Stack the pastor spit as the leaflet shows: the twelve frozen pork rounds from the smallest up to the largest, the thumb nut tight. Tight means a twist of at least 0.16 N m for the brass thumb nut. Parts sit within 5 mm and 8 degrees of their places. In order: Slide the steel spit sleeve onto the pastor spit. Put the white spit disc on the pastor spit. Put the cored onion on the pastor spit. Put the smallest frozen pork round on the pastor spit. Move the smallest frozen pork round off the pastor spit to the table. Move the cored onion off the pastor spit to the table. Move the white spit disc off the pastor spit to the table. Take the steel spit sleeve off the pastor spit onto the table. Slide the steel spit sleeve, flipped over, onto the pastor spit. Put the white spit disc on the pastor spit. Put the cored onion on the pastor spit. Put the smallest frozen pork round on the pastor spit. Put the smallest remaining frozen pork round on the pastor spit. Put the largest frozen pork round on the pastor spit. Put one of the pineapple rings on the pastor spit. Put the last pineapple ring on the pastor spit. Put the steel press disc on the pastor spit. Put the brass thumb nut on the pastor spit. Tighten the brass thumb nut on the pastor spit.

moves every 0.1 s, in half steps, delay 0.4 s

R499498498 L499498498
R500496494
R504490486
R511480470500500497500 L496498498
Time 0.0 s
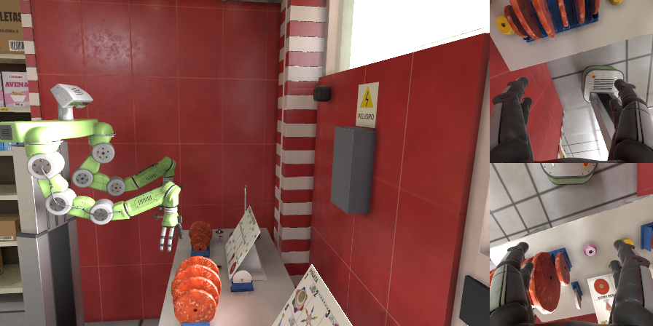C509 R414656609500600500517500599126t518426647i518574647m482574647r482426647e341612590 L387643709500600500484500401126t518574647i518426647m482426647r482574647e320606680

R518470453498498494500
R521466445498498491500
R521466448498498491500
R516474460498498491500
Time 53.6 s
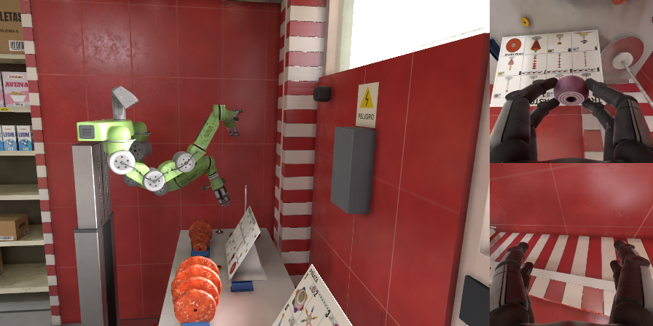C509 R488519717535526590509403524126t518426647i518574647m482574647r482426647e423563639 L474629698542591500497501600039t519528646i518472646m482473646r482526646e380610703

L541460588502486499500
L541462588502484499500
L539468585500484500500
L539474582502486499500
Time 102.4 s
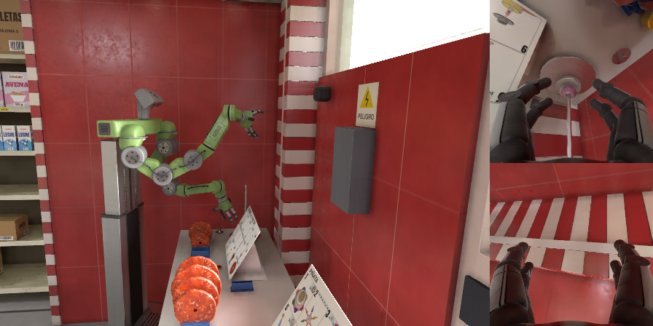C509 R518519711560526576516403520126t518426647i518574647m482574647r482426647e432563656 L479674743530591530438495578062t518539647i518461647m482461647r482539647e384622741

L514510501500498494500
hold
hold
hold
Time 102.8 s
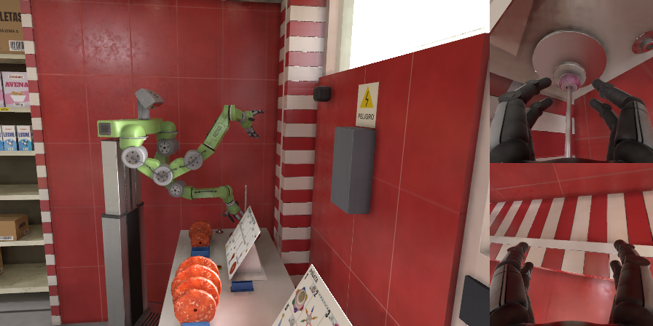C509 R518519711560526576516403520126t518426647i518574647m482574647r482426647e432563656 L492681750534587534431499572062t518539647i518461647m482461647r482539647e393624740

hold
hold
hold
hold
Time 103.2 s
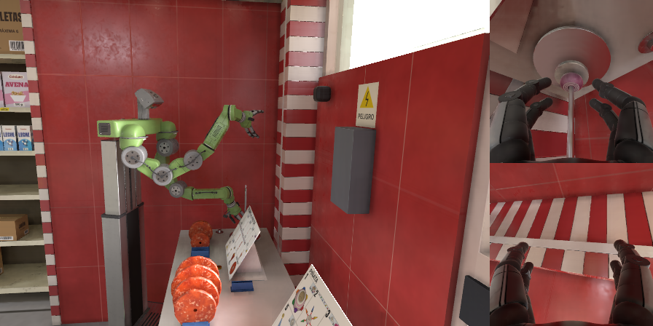C509 R518519711560526576516403520126t518426647i518574647m482574647r482426647e432563656 L493682750536587535430500572062t518539647i518461647m482461647r482539647e395625740

hold
L504508505502500499500
L510520512505500496500
L520532520506502492500
L524540525508502491500
L521536524
L517528520502500496500
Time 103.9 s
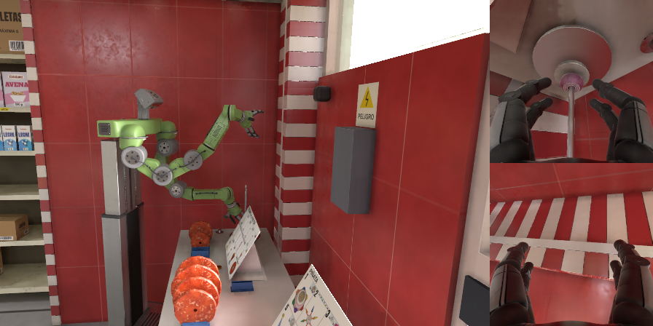C509 R518519711560526576516403520126t518426647i518574647m482574647r482426647e432563656 L494683751536586535430500572062t518539647i518461647m482461647r482539647e395625740

L513522515
L509518511t500497500i500503500m500503500r500497500
L507512508t500495500i500505500m500505500r500495500
L502508506t500495500i500505500m500505500r500495500
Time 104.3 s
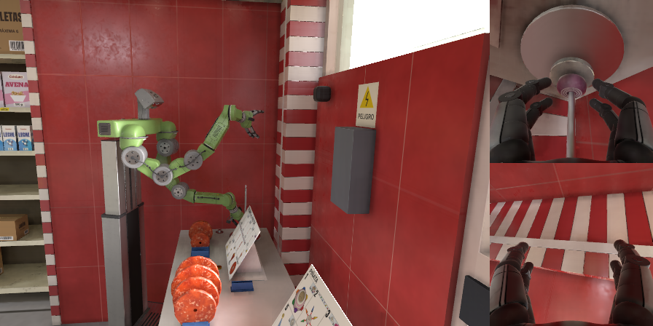C509 R518519711560526576516403520126t518426647i518574647m482574647r482426647e432563656 L499691756540583538431500572062t518539647i518461647m482461647r482539647e398627740

Lt500495500i500505500m500505500r500495500
Lt500495500i500505500m500505500r500495500
Lt500494500i500505500m500505500r500495500
Lt500494500i500506500m500505500r500495500
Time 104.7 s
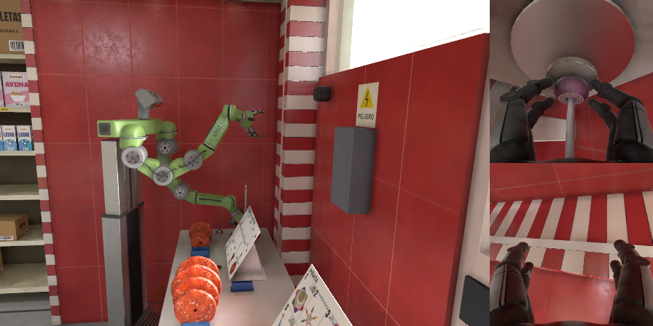C509 R518519711560526576516403520126t518426647i518574647m482574647r482426647e432563656 L502695758541583538431501572057t518537647i518464647m482463647r482537647e400628740

Lt500499500i500500499m500505500r500495500
Lm500501500r500495500
Lt501495499i500506499m500504499r500496499
Lt501491498i500513498m500509498r500491498
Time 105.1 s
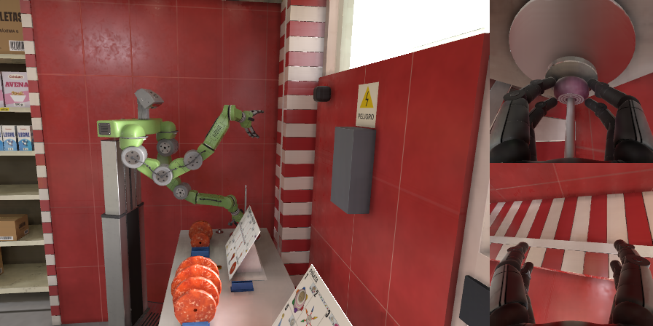C509 R518519711560526576516403520126t518426647i518574647m482574647r482426647e432563656 L502695758541583538431501572047t518532647i518468647m482470647r482530647e401628740

Lt500488497i500517496m500514496r500487496
hold
L499496498
L499492498500500500500i500514497
L499484498498500501500
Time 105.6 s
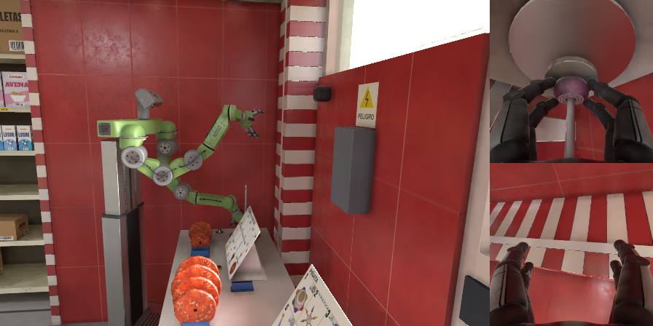C509 R518519711560526576516403520126t518426647i518574647m482574647r482426647e432563656 L502695758541583538431501572044t519530647i518469647m482472646r482528647e401628740

L499478498495500504500
L500476500495500507500
L500478500495500507500
L497484500
L497490500
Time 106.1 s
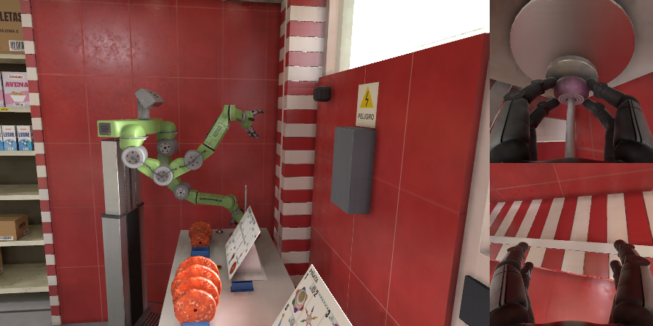C509 R518519711560526576516403520126t518426647i518574647m482574647r482426647e432563656 L502694758540584538431500572043t518529647i518470646m482473646r482527646e401627740

L499494498
hold
hold
hold
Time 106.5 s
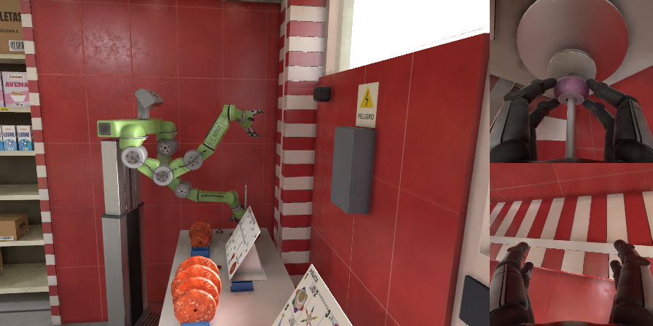C509 R518519711560526576516403520126t518426647i518574647m482574647r482426647e432563656 L502690758537586535431500572043t518529647i518470646m482473646r482527646e402626741

L497490500
L497480500
L497462500
L497446500
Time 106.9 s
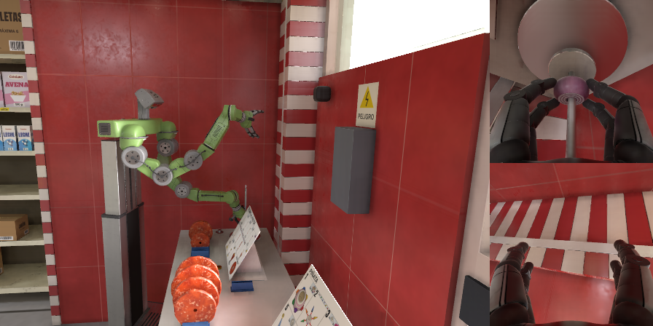C509 R518519711560526576516403520126t518426647i518574647m482574647r482426647e432563656 L502690758536586535431500572043t518529647i518470646m482473646r482527646e403625741

L499434498
L499426498
L499422498
L499422498
